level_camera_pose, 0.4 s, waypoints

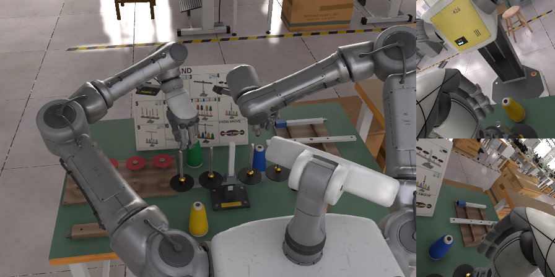R 147 753 953, 6 100 -4, 60 0 80, 22, tips 16 32 134, 25 70 136, 7 71 136, -11 43 70. L -83 765 911, -2 100 2, -56 -3 83, 24, tips 15 -31 134, 25 -71 136, 7 -71 136, -11 -43 71. Base. Camera 1028, -1 64 77, 100 1 0
R537688488506600496560500580022t500500500i500500500m500500500r500500500 L479691478498600502444497583024t500500500i500500500m500500500r500500500 B500500500

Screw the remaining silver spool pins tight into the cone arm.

R545687493515599496520501598022m500499500r500500501 L485685475486599506417485553022t500500499i500502499m500501499
